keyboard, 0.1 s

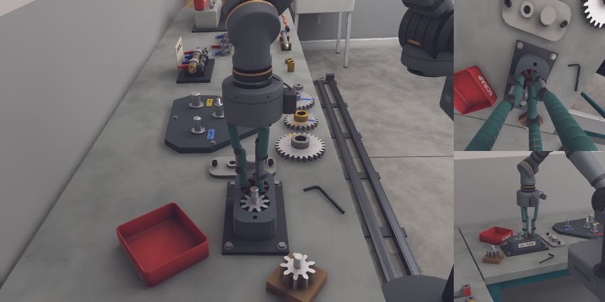R 28 448 600, 0 100 0, 54 0 84, 24. Camera 520, -3 54 84, 100 5 0

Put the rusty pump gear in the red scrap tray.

> x24
